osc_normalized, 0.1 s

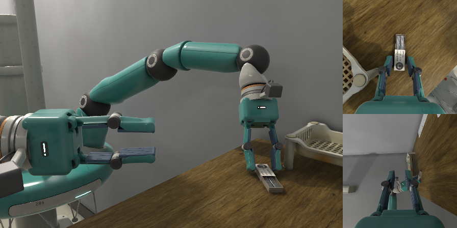R 745 -48 140, 61 79 0, 0 0 -100, 26. L 729 246 21, 43 -35 -83, -63 -78 1, 37. Camera 1030 -233 260, -75 61 -25, 63 78 0

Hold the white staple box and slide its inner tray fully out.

[0.000, 0.000, 0.000, 0.000, 0.000, 0.000, 0.46, -0.062, -0.014, 0.083, 0.000, 0.000, 0.000, 0.23]
